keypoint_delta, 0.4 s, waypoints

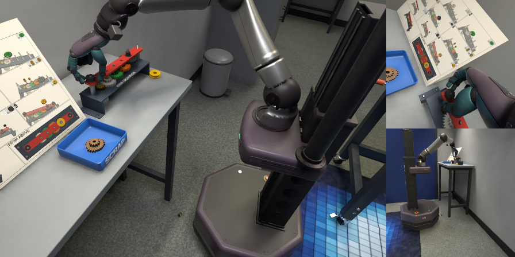R -250 420 633, 1 100 1, -98 1 -22, 33, tips 16 23 124, 24 71 125, 6 71 125, -10 40 66, -22 39 59. Base. Camera 1357, 7 68 73, 99 -10 0

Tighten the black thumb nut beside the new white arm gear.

R500499504486501510507499483t500500500i500500500m500500500r500500500l500500499 B500500500
